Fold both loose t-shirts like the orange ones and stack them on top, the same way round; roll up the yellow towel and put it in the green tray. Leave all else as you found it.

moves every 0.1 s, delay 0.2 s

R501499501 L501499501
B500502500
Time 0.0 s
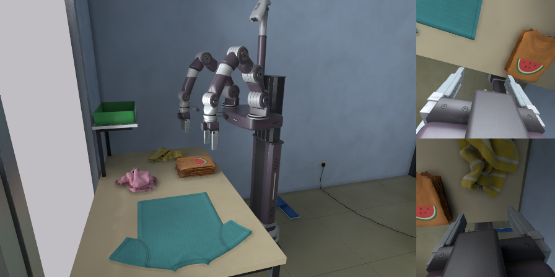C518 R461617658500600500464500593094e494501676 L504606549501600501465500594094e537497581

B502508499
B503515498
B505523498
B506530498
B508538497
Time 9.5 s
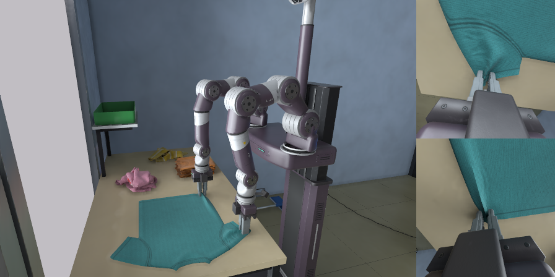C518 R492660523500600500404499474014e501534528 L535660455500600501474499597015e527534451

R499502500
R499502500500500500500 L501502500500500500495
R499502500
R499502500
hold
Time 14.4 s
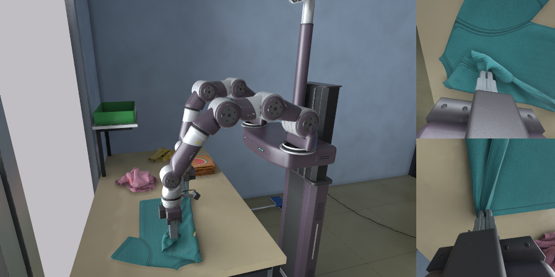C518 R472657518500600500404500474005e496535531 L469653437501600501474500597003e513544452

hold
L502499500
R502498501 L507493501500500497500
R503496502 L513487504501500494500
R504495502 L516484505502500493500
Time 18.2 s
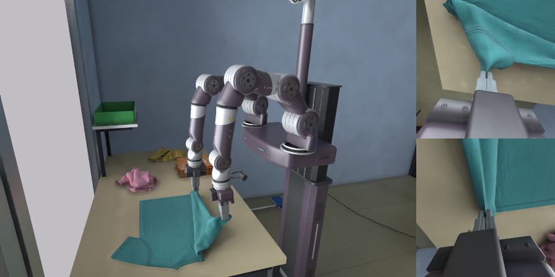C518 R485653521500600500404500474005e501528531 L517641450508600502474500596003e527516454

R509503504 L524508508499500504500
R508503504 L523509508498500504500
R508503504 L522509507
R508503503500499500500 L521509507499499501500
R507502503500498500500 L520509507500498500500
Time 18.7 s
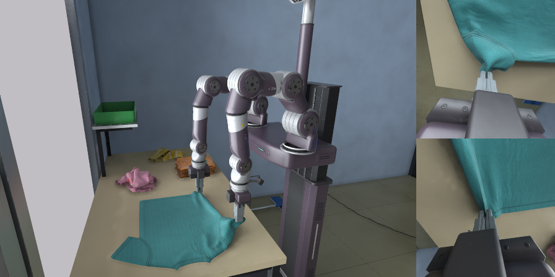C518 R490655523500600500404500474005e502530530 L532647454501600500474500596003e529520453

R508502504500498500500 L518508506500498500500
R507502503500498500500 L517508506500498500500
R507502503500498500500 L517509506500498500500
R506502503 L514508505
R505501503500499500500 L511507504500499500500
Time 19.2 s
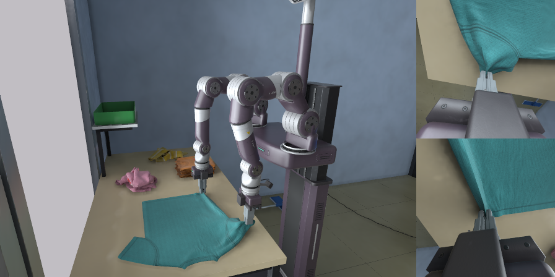C518 R493657524500600500405500470005e502531530 L541652457500600500470500595003e529527451

R505501503500498500500 L509506503500498500500
R505501503 L509507503
R505502503500499500500 L510508503499499500500
R503501502500499500500 L507506503499499500500
Le526497513
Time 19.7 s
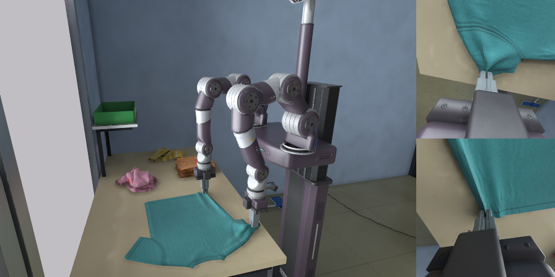C518 R496658525500600500405500468005e502531529 L546656458500600500468500595003e529531450

Le527492512
L501499500
hold
hold
hold
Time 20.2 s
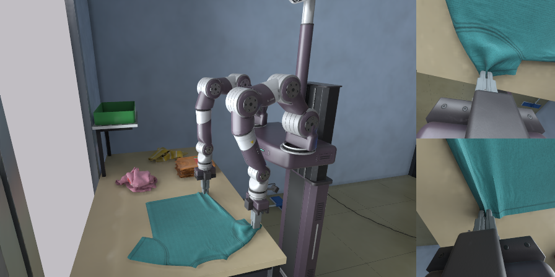C518 R496658526500600500405500467005e502532529 L547657458500600500467500595003e528534450

L501499501500500500510
L501500501500500500509
hold
hold
L500500501500500500512
hold
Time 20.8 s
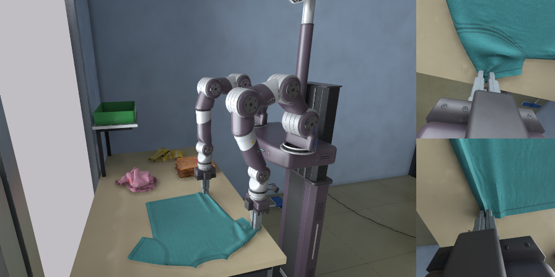C518 R496658526500600500405500467005e502532529 L547658458500600500467500595012e528534450

L501500500500500500519
L501500500
hold
L500495501500504500500
L500489501500508500500
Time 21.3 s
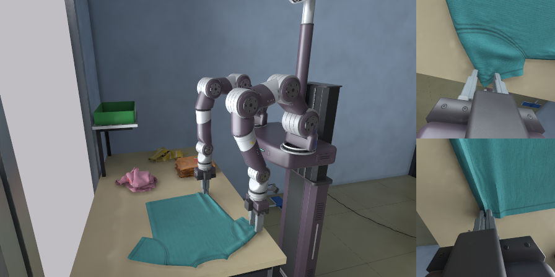C518 R496658526500600500405500467005e502532529 L547658458501600500467500595036e528534450

L499486500500511500500
L499486500500512500500
L500490500500513500500
L501496500500515500500
L501499500500517500500
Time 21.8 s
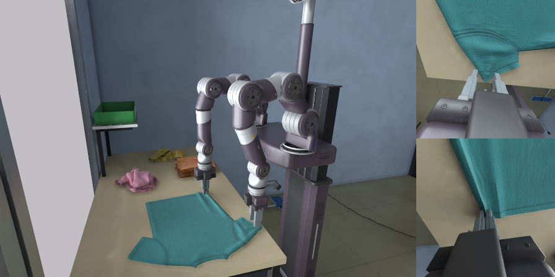C518 R496658526500600500405500467005e502532529 L546652458501600500484500599036e530529451

L501500501499518500500
L501500501499517500500
L501500500500517500500
L501499500500517500500
L501499500500517500500
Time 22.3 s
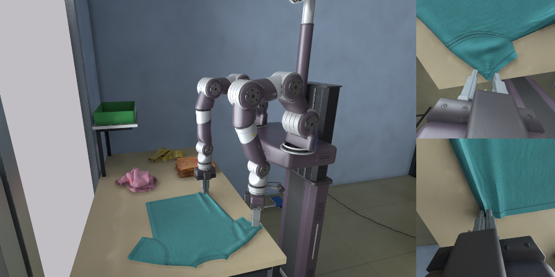C518 R496658526500600500405500467005e502532529 L546652458501600500516500599036e530528451

L501500501500517500500
L501500501500517500500
L501499500500517500500
L501499500500517500500
L501500501500517500500
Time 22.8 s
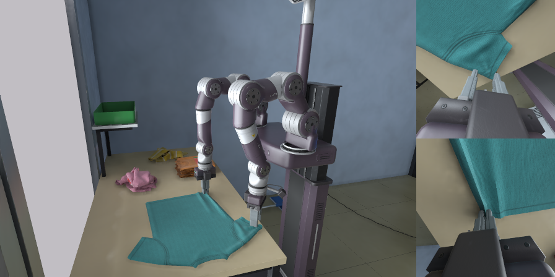C518 R496658526500600500405500467005e502532529 L546652458501600500550500587036e530528450

L501500501499517500497
L501500500499517500500
L501499500500517500500
L501501501500517500500
L501503501500516500500
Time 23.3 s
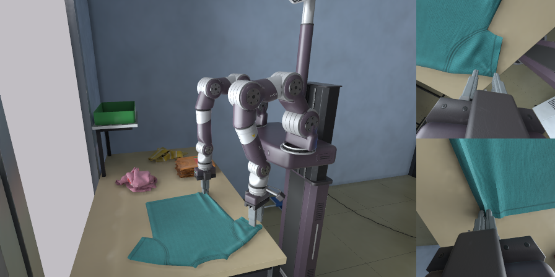C518 R496658526500600500405500467005e502532529 L547653458501600500573500568033e530528450

L501504501500515500500
L500503500500515500500
L500503500500515500500
L501504500500515501500
L501503501500510501500
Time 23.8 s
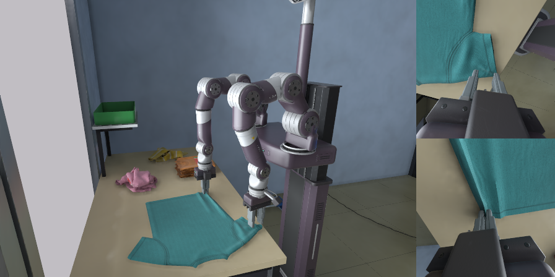C518 R496658526500600500405500467005e502532529 L546654458501600500590499544033e529530450

hold
hold
L500502501
L500505502
L500507503
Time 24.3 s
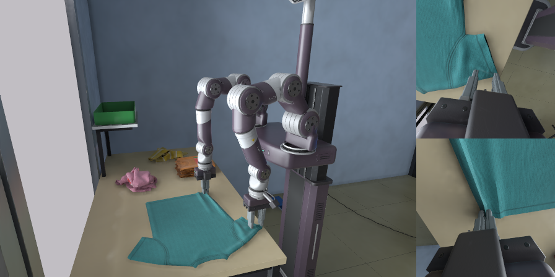C518 R496658526500600500405500467005e502532529 L547656458500600500594500533033e529532449

L500507503
L500507503
L500506503500500500495
L500503502
L499502501500500500490
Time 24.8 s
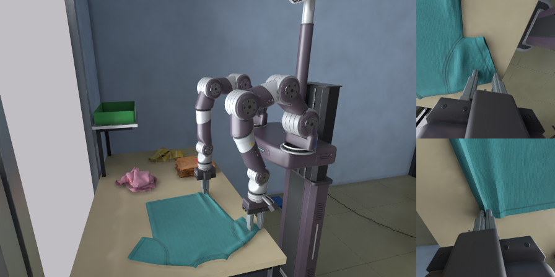C518 R496658526500600500405500467005e502531529 L546660459500600500594500533033e528536450

L499502500
L498502500500500500494
L498502499
R501499500 L498502499499500501494
L497502499
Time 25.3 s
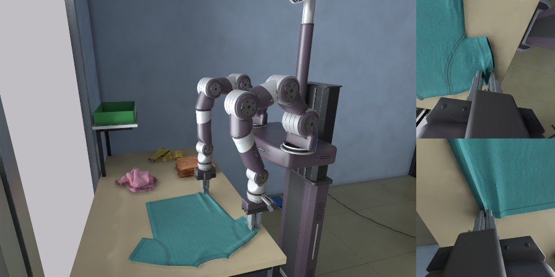C518 R496658526500600500405500467005e502532529 L546660459501600500594499533018e527536451

L498502499500500500496
L498502499
L498502499500500501495
L497502499
hold
